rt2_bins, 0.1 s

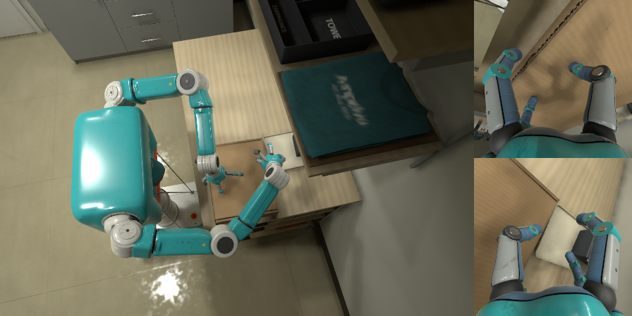R 602 -13 132, 11 69 -71, 99 -15 1, 58, tips 0 -31 123, 53 0 123, 0 40 123, -99 0 106. L 377 -64 84, 15 -1 -99, 1 100 -1, 75, tips 0 40 123, 65 0 123, 0 -48 123, -98 0 106. Base. Camera 376 -457 1226, 7 39 -92, 98 -19 0

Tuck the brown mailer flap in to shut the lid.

0 128 128 130 128 128 128 139 128 128 128 128 128 128 128 128 128 128 128 128 128 128 127 128 128 128 103 128 128 128 128 128 128 128 128 127 128 128 128 128 128 128
